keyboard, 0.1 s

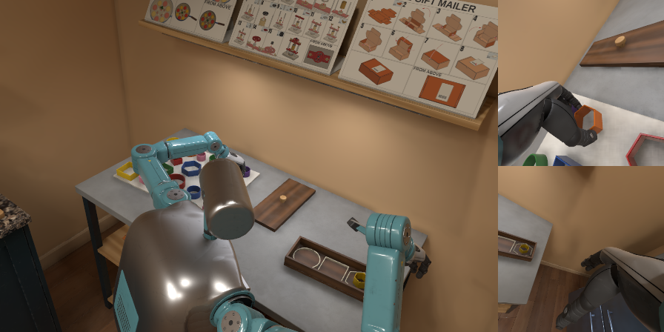R 377 721 638, 0 100 0, 89 0 45, 96, tips 15 -12 123, 21 106 124, 4 106 125. L 1 1065 1474, 0 100 0, -88 0 -48, 29, tips 15 -15 124, 15 -76 126, 6 -44 68. Base. Camera 1110, 3 56 83, 100 -6 0

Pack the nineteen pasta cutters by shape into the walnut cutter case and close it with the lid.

L> d2 r16 s2 x15
